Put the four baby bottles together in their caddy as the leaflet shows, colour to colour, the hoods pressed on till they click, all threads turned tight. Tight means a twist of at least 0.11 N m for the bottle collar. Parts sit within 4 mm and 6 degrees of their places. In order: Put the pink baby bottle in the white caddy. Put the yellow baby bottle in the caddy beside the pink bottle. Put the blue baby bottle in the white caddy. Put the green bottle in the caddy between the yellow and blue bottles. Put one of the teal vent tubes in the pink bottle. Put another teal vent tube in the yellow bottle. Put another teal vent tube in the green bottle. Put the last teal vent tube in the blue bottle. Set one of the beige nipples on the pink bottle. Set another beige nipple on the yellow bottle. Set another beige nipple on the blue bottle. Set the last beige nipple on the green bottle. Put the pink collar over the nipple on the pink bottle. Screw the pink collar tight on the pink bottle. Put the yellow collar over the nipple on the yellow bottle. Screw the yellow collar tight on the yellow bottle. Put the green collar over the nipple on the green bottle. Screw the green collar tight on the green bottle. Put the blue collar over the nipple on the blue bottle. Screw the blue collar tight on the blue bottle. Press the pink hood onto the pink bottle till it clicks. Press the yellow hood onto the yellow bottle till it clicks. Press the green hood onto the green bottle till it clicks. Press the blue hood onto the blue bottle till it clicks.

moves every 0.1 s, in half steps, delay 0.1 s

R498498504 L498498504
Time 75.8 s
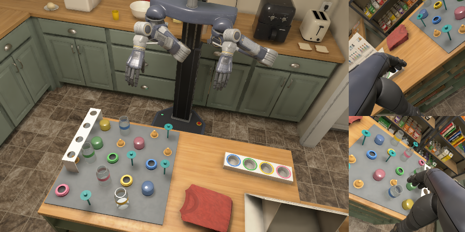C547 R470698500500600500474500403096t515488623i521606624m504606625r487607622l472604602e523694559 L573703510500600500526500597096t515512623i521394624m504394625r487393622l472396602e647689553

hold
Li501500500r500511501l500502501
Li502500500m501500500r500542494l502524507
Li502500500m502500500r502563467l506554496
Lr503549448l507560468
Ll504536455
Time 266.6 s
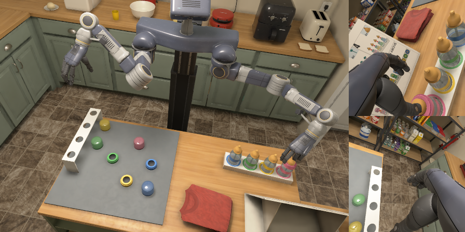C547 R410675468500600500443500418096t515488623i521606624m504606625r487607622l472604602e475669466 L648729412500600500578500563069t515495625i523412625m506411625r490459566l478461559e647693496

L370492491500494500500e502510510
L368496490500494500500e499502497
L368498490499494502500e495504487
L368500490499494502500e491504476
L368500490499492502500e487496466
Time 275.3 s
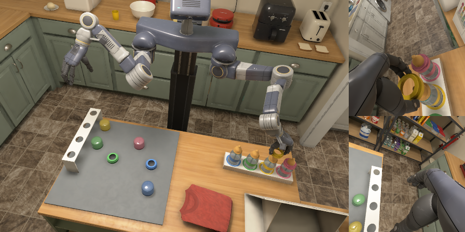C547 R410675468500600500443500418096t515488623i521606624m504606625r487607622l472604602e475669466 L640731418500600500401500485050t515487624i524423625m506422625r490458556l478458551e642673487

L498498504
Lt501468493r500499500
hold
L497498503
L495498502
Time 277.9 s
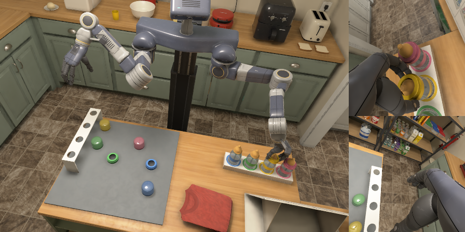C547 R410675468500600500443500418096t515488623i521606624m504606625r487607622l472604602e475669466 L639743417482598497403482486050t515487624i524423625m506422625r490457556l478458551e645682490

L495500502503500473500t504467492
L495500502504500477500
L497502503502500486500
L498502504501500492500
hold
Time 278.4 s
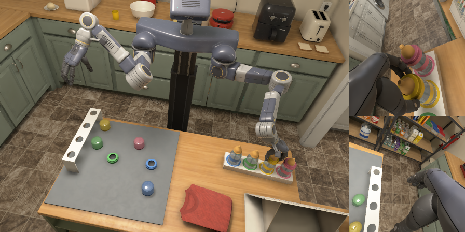C547 R410675468500600500443500418096t515488623i521606624m504606625r487607622l472604602e475669466 L639744418499600500401499485050t516487624i524423625m506422625r490457556l478458551e643681486

hold
hold
L499506502t502468493
L499514502500504500500t502469494m500516496e500502500
L499516502500528500500e507496514
L499514502500554500500e519492540
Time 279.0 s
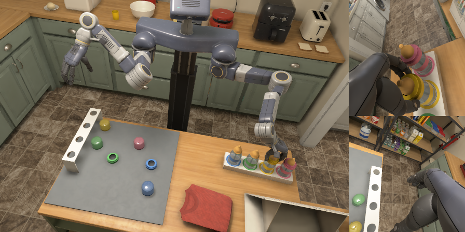C547 R410675469500600500443500418096t515488623i521606624m504606625r487607622l472604602e475669466 L639744417500600500401500486050t516488624i524423625m506422625r490457556l478458551e642681485

L501514503501578503500t502470494i497515497m501514496e529492566
L501514503501594503500e531494582
L500514504502600501500t501470494e528500592
L500514504502600501500m500513497e523508590
L500514504500594500500e516512580
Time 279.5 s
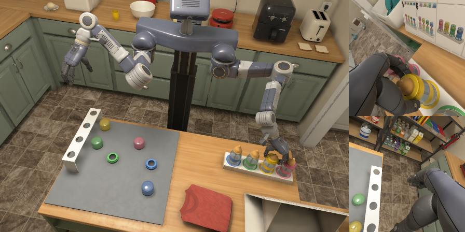C547 R410675469500600500443500418096t515488623i521606624m504606625r487607622l472604602e475669466 L639744417500600500417500556050t516488624i523423625m506423625r490457556l478458551e649678504

L500516504499586502500e509500563
L500514504501578503500
L502514505500572500500
L502514505500568500500
L504514506502568501500
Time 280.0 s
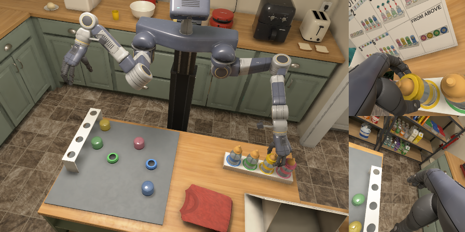C547 R409675469500600500443500418096t515488623i521606624m504606625r487607622l472604602e475669466 L639744417500600500482500598050t516488624i523423625m506423625r490457556l478458551e651680519

L503514503502572501500e502578496
L503514503500574500500e498580481
L505514504502582501500
L505514504502592501500
L503516503502600501500t500471495i499514498e483520416
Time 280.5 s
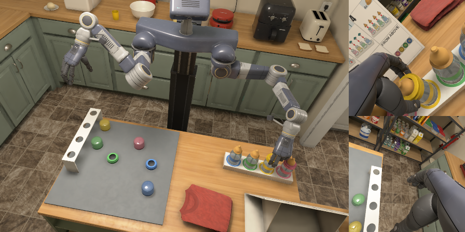C547 R409675469500600500443500418096t515488623i521606624m504606625r487607622l472604602e475669466 L639744417500600500549500587050t516488624i523423625m506423625r490457556l478458551e651696515

L501514503502602501500e477500397
L501514503500592500500e472492402
L503514503500576500500t499473495i498513498m500512497
L503506503502548501500t499488499i499506499m500505499
L502498501t500501500i500499500m500500501
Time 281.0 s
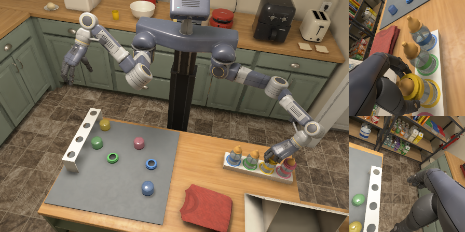C547 R410675468500600500443500418096t515488623i521606624m504606625r487607622l472604602e475669466 L639745418500600499598501520050t516488624i524423625m506423625r490457556l478458551e646696492

L502496501501502498500t501502500i500498500m500499500
Lt501502500i500497500m500498500
L500498504500498500500t500503500i500496500m500496500
Lt500505500i500493500m500493500r500501502l500501501
Lt499503500r500502506l501502505
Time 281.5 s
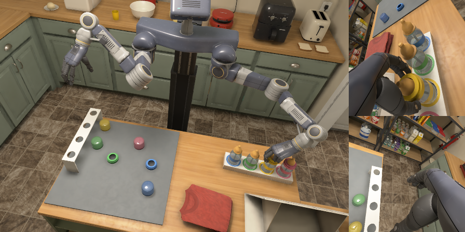C547 R410675468500600500443500418096t515488623i521606624m504606625r487607622l472604602e475669466 L639744417500600500599500513057t516492624i524419625m506419625r490457556l478458551e644695489

Lt499500500i499497500r500501505l500501504
Lt499498500l501502504
L498498504500480500500r500500502l501502503
L498496504500454500500r500500502l501501503
L498498504498430499500r500500502e528508574
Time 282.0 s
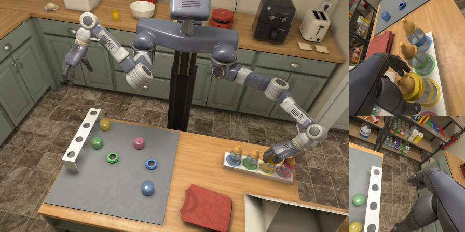C547 R410675468500600500443500418096t515488623i521606624m504606625r487607622l472604602e475669466 L639744417500600500598500519064t515493624i524414625m506414625r490459562l479461556e645696491

L498498504498412499500r500500502
L498498504500404500500r500500502l500500501e520500591
L497496501500402500500l500500501
L497496501498408499500r500501501e510462566
L497498503498416499500e506440545
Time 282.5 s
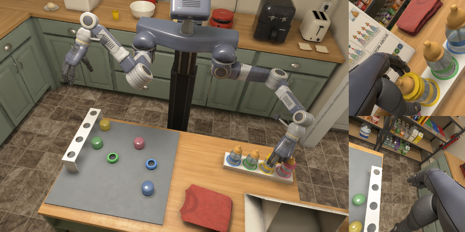C547 R410675469500600500443500418096t515488623i521606624m504606625r487607622l472604602e475669466 L640744418500600501554499584064t515493624i523414625m506414625r490459565l479461559e651696514

L498500504497424501500r500501501e502430525
L499498502497428501500
L499496502500430500500e495446487
L495498502500430500500e498492479
L497500501500420500500e502536470
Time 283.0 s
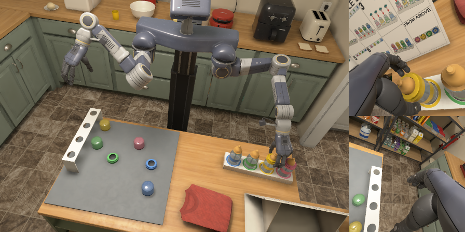C547 R410675468500600500443500418096t515488623i521606624m504606625r487607622l472604602e475669466 L639744418500600501478500597064t515493624i523414625m506414625r490460566l479461559e651680519

L500498500500412500500
L500498500500406500500
L499496502500402500500
L499498502500400500500e476500403
L498498504503402499500t500496500i500505500m500504500e468492402
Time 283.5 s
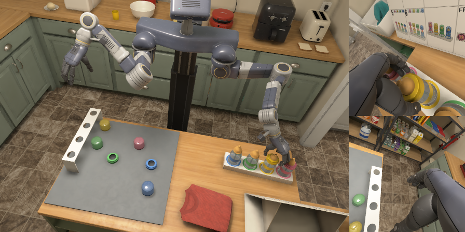C547 R410675468500600500443500418096t515488623i521606624m504606625r487607622l472604602e475669466 L639744417499600499416500555064t515493624i523414625m506414625r490460566l479461559e650684505

L498498504503414499500t500495500m500505500e464494411
L497498503503432499500t500495500i500505500m500505500
L498498505502462501500t500496500i500505500m500505500
L498498505502488501500t500501500i500501500m500505500
L498498504500498500500t500496500i500502500m500501500
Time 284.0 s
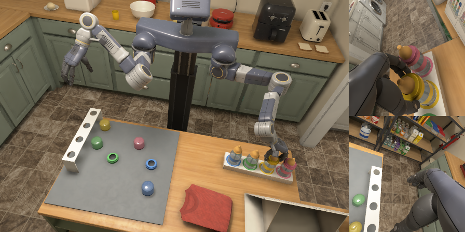C547 R410675468500600500443500418096t515488623i521606624m504606625r487607622l472604602e475669466 L639744417500600500401500490055t515489624i524419625m506419625r490460566l479461559e643684487

Lt501484499i500506500m500505499r500499498l500499499
Lt502474496i499511499m500509498r500500497l501500497
Lt502472495i499514498m500512497r500500497l501500497
L499502502t502472494i499516497m500515496r500500497l501499497
L498510504i498517497r500500497l500500498
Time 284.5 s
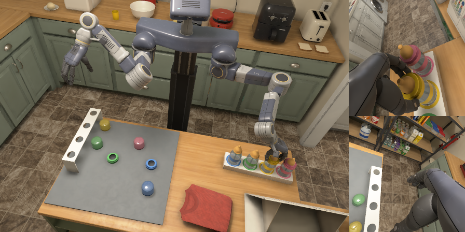C547 R410675468500600500443500418096t515488623i521606624m504606625r487607622l472604602e475669466 L639744417500600500401500489051t515486625i524420625m506420625r490460563l479461556e643684486

L498516504500506500500m500514497r500500497l500500498
L499516502500530500500t502471494i498515498r500500497l500500498
L501516503502556501500e521492545
L501516503502580501500r500499497l500499498e528488568
L501516503501594503500e531494587
